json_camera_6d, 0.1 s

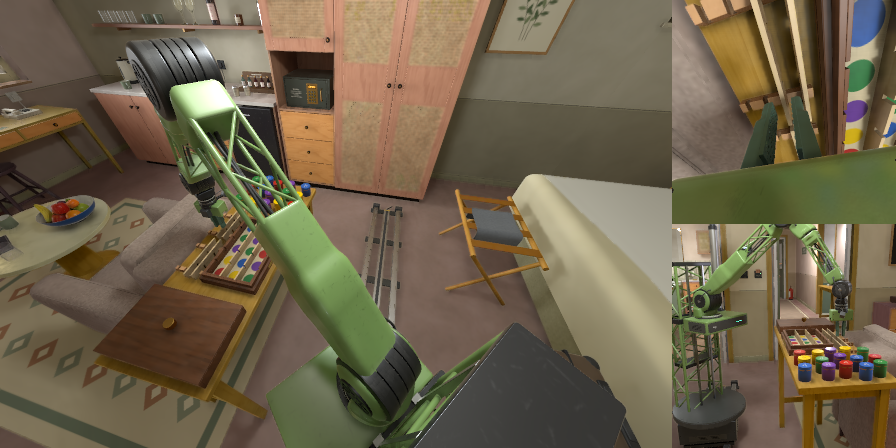R -508 11 991, 0 71 70, 97 16 -16, 20. Base. Camera 754, 0 -72 -70
{"arm": {"position": [-0.508, 0.011, 0.991], "rotation": [0.231, -0.680, 0.696, 0.973, 0.162, -0.164], "gripper": 0.020}, "base": [0.000, 0.000, 0.000]}

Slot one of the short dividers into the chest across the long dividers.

{"arm": {"position": [-0.507, 0.009, 0.996], "rotation": [0.231, -0.681, 0.695, 0.973, 0.163, -0.163], "gripper": 0.020}, "base": [0.000, 0.000, 0.000]}
